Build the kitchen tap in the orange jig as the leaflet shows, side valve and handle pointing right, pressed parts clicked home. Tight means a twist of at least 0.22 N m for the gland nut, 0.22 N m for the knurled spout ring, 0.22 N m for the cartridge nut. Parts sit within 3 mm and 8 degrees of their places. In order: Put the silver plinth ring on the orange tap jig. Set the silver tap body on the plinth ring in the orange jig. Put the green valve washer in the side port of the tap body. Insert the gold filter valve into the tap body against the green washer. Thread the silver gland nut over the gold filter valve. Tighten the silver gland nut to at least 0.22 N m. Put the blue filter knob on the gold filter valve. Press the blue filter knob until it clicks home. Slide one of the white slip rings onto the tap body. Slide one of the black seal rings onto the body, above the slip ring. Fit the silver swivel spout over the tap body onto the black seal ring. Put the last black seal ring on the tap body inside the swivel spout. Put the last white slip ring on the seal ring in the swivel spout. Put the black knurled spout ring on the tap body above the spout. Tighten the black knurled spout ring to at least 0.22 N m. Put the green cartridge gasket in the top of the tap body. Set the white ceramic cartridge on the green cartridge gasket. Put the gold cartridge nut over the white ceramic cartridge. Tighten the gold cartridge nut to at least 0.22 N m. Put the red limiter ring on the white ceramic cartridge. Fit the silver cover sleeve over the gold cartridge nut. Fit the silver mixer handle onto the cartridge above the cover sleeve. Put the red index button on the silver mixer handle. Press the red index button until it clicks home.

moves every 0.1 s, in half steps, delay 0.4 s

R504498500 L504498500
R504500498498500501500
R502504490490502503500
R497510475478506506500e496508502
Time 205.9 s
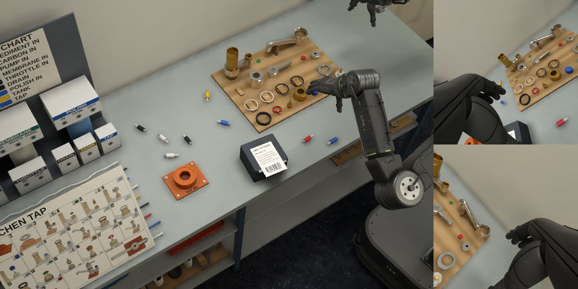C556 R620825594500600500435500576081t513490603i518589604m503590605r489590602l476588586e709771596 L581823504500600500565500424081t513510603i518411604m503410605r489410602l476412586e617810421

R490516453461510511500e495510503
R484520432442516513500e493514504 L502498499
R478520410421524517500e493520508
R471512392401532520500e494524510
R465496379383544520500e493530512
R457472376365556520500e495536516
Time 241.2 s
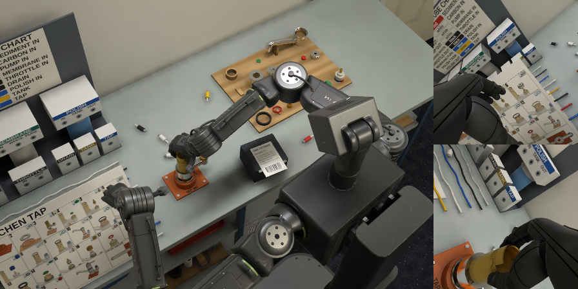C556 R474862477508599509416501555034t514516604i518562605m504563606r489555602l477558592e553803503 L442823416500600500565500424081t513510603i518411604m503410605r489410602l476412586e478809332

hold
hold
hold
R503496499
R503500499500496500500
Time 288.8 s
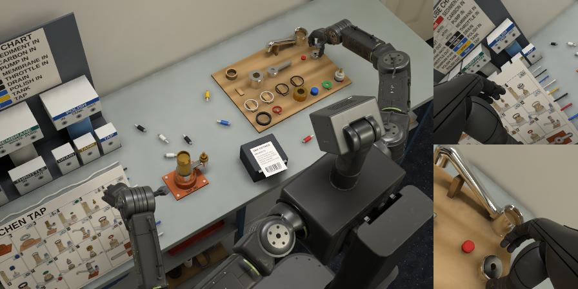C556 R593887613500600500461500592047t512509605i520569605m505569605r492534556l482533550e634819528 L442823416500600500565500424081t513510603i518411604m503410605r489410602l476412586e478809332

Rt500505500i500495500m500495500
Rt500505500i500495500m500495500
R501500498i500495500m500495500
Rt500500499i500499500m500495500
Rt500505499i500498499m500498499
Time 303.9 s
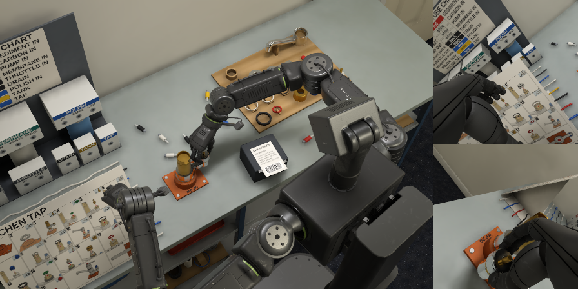C556 R490873487500600500433500426031t513518604i520561605m505561605r492534555l482533549e575815522 L442823415500600500565500424081t513510603i518411604m503410605r489410602l476412586e478810332

R503498499500504500500t499511498r500500498l500500498
R503498499500518500500r500500498l500500498
R502498501502538501500r500500498
R502498501502566501500t500513497r500500498l500501498
R502500501502590501500t501514497i499495499m499494498r500501498
R503500499500606500500t502515497i499494499e502444501
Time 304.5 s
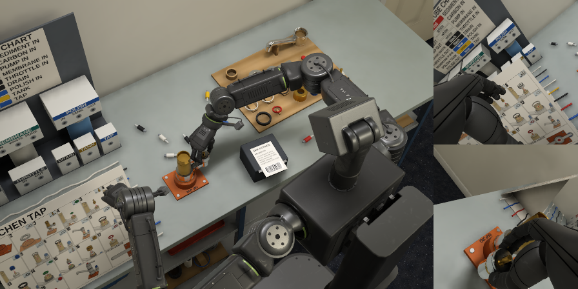C556 R490873487500600500431500428030t513518605i520561606m505561605r492533550l482533545e575814522 L442823415500600500565500424081t513510603i518411604m503410605r489410602l476412586e478810332

R504500497497616501500i499493498m500493498l500501499
R503498499498626504500r499501499
R500498500500638504500
R500496500502644505500r500501499l500501500
R500496500502642505500e429514454
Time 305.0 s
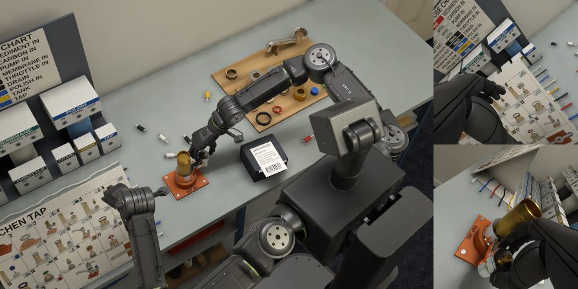C556 R490874487502600501403502476029t511519604i520561605m505561605r492534548l482534543e576804522 L442823415500600500565500424081t513510603i518411604m503410605r489410602l476412586e478809332

R500496500503624504500t502509498i499496499m500496499r500501500e423486445
R502496501503590504500t500502500i500499500m500499500r499500500l500499500e434468448 Le499500502
R502496501502554501500t500500499i500501500m500501500
R503498499502520501500t501500500i500503500m500502500r500499500e479470480
R504498502501486498500t501499500i500503500m500503500
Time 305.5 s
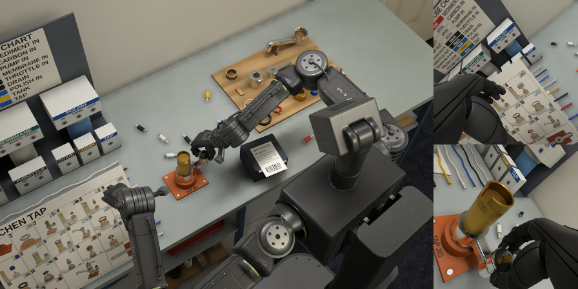C556 R490874487501600499421501562030t511518604i521561605m506561605r492535547l482535543e567807517 L442823415500600500565500424081t513510603i518411604m503410605r489410602l476412586e478809332

R504500502501440498500t501499500i500504500m500503500
R504500502501398498500t501498500i500502500
R504500500500368500500
R504498500500360500500e558476536
R505496498499368502500t500499500r500500502l501499503
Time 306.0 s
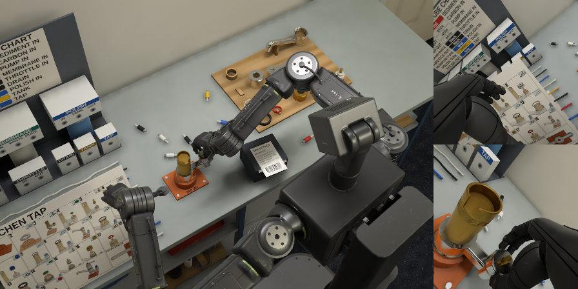C556 R490873487500600500429500571036t511515604i521564605m506564605r491535547l481534543e564802514 L442823415500600500565500424081t513510603i518411604m503410605r489410602l476412586e478809332

R503496499498382504500t501499500r500499505
R499494502498394504500i499500500r500499504l501499505
R496492503498398504500e519558516
R496494503498398504500r500500502l500500502e517604515
R500496500495404504500t500505500i500496500m500496500r500500504l500500502
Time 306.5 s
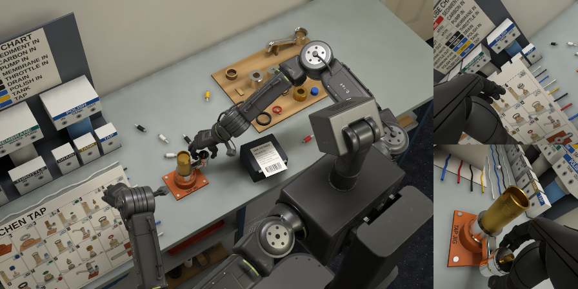C556 R491874487502600501400503492039t512514604i521565605m506565605r492534550l482533545e573798520 L442823416500600500565500424081t513510603i518411604m503410605r489410602l476412586e478810332

R504498500494426504500m500495500l500500502
R504498497496452503500t500505500i500496500m500495500
R504498497497474501500t500504500i500501500m500495500
Rt500504499i500499500m500498499
Rt500510498i499496500m500497499r500500498l500500498
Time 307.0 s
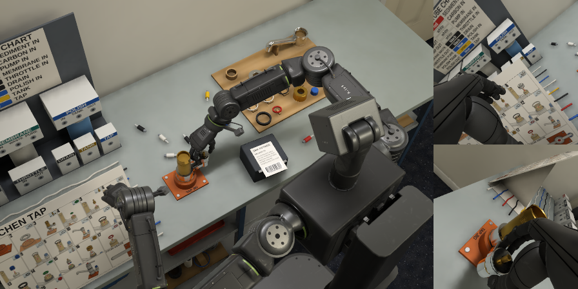C556 R490873487501600501425501434033t513516604i520563605m506562605r492533555l482533549e575811522 L442823416500600500565500424081t513510603i518411604m503410605r489410602l476412586e478809332

Rt501514497i499494499m500495498
Rt500513497r500500497l501500498
Rt500514497i500494499m500493498l501501498
R503498499502506501500r500500498
R503498499502520501500t500515497i499494499m500493498r500500498l500500498
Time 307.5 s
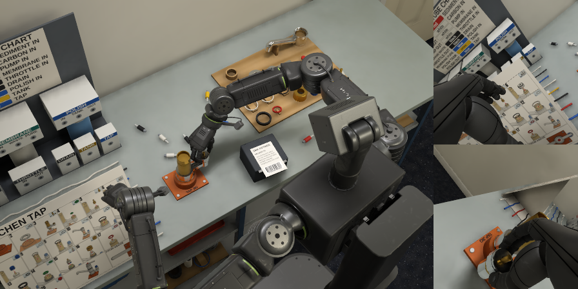C556 R490873487500600500433500426030t513518604i520561605m505561605r492533554l482533549e575814521 L442823416500600500565500424081t513510603i518411604m503410605r489410602l476412586e478809332

R503498499502540501500i499494499m500493498r500500498l500500498
R503498499502568501500r500500498e508440506 Le497500501
R503500499500590500500t502515496r500500498l500500498
R504500500500604500500e498446499
R505500498497612501500
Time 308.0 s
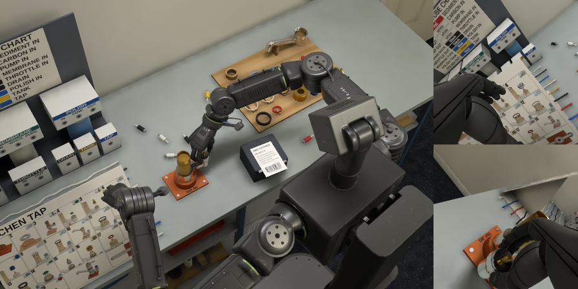C556 R490873487500600501427501432030t512518604i520560605m505560605r492533551l482533546e576812522 L442823415500600500565500424081t513510603i518411604m503410605r489410602l476412586e478809332

R503498499498620504500r500501499l500501499
R500498500500632504500
R500498500500642504500i499492498m500491497r500501499
R500498500502642505500e429514454
R500498500503628504500t502509498i499495499m500494498e421484444 Le496504503
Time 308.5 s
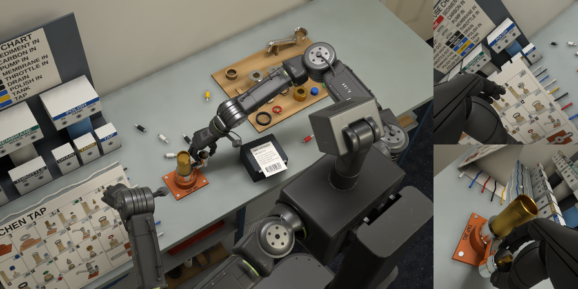C556 R491874487502600501400502492029t511519604i520561605m505561605r492534549l482534544e576804522 L442823415500600500565500424081t513510603i518411604m503410605r489410602l476412586e478809332

R502498501504594502500t500503500i500499500m500499500e433468447
R502498501502558501500t500501500i500502500m500501500e453468460
R504496500502524501500t501500500i500503501m500503501
R504498502501490498500t501500499i500503500m500503500e499476497
R504498502501444498500t501499500i500503500m500503500
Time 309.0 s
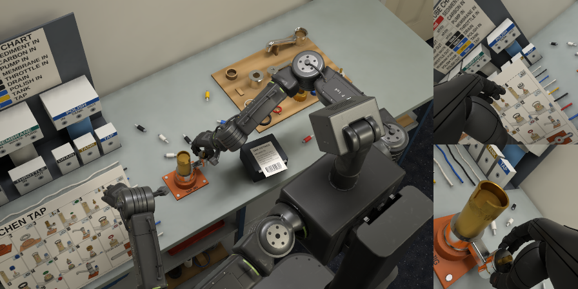C556 R490874487500600499429500570030t511517604i520560605m506560605r492534548l482534543e565805515 L442823415500600500565500424081t513510603i518411604m503410605r489410602l476412586e478809332

R502500501501402498500t501498500
R503498499500370500500
R505500498500360500500
R505498498499368502500r500500501e544472525
R504496500498382504500l500499503
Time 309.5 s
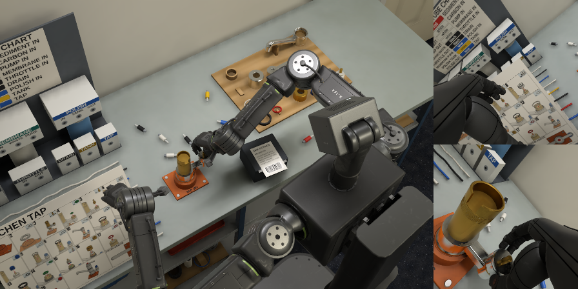C556 R490874487501600500421500561037t512515604i521564605m506565605r492534548l482534543e565800515 L442823415500600500565500424081t513510603i518411604m503410605r489410602l476412586e478809332

R499494502498396504500r500499505
R496492503498400504500t501499500e519552516
R495492502498398504500l500500501e521614520 Le500500500
R502496501496402503500t501503500i499497500m500497500r500500504l501499504e516632513
R506498501494422504500t500505500i499495500m500495500
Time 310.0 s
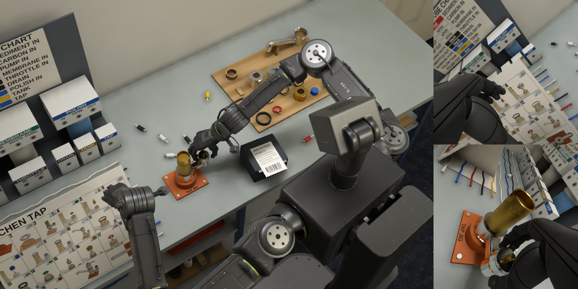C556 R491874487502600501402503480038t512514604i521565605m506565605r492534550l482534545e573796520 L442823415500600500565500424081t513510603i518411604m503410605r489410602l476412586e478809332

R505498498494446504500m500495500
Rt500504500i500501500m500495500
Rt500502500i500499500m500499500r500500499
Rt500509499i500496500m500498499r500500498l500501499
R503498499500498500500t500511498i500495499m500497498r500500497l500500498
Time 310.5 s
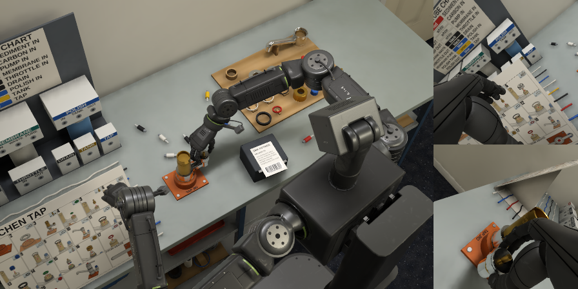C556 R490874487500600500429500430032t513517604i520562605m506561605r492533556l482532550e575814522 L442823416500600500565500424081t513510603i518411604m503410605r489410602l476412586e478809332

Rt500506499i500498499m500498499
Rt500506499i500497499m500497499r500500497l500500498
R503498499502504501500t500509498i499496499m500496499l501500498
R503498499502516501500r500500498
R503498499502534501500t500511498i499495500m500495499r500500498l500500498
R503500499501564498500r500500498e507446508
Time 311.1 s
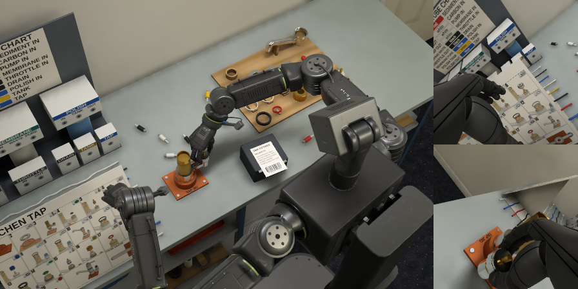C556 R490874487500600499433500426031t513518604i520561605m505561605r492533553l482533548e575816521 L442823416500600500565500424081t513510603i518411604m503410605r489410602l476412586e478809332

R502500501500588500500t501512498m500494499r500500498l500500498e506424505
R504500500500608500500t501513497i499494498m500494498l500501498e503452504
R505500498499618502500t501514497i499493498m500493498r499501499
R503500499498630504500t501515497
R500498500500640504500t502514497r500501499l500501499
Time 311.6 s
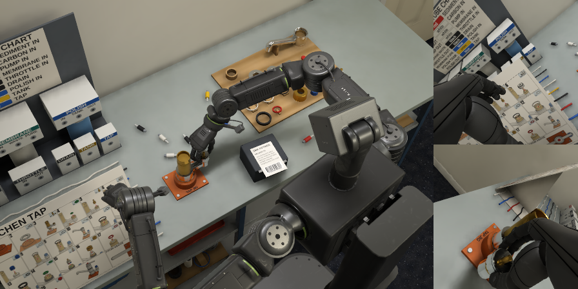C556 R490874487501600501419501442030t512518604i520560605m505560605r492533550l482533545e576809523 L442823415500600500565500424081t513510603i518411604m503410605r489410602l476412586e478810332

R500498500500644504500t503513497m499491498r500501499e448530469
R500498500502642505500i499492499e424498452
R502498501503626504500t501508498i499495499m500495498e419472443 Le497502501
R502496501504592502500t499502500i500499500m501500500e431460446
R502498501504554502500t499500500i500502500m501502500r500499501
